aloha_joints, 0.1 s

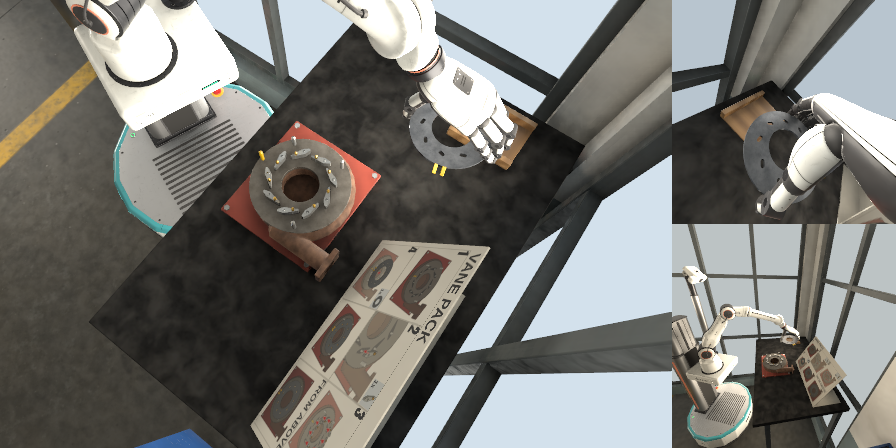R joints -36 28 84 -5 35 -13, 640 454 83, 0 2 -100, 79 61 1, 136, tips 22 -24 169, 30 162 169, 6 163 169, -18 158 167, -39 152 143. Torso joints 437. Base. Camera 917 5 881, -27 17 -95, 54 84 0
[-0.624, 0.495, 1.459, -0.095, 0.613, -0.235, 1.00, 0.022, -0.024, 0.169, 0.030, 0.162, 0.169, 0.006, 0.163, 0.169, -0.018, 0.158, 0.167, -0.039, 0.152, 0.143, 0.437, 0.000, 0.000, 0.000]

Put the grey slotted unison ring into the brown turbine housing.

[-0.636, 0.440, 1.525, -0.305, 0.621, 0.053, 1.00, 0.020, 0.002, 0.175, 0.029, 0.147, 0.174, 0.006, 0.154, 0.171, -0.017, 0.154, 0.169, -0.040, 0.154, 0.141, 0.437, 0.000, 0.000, 0.000]
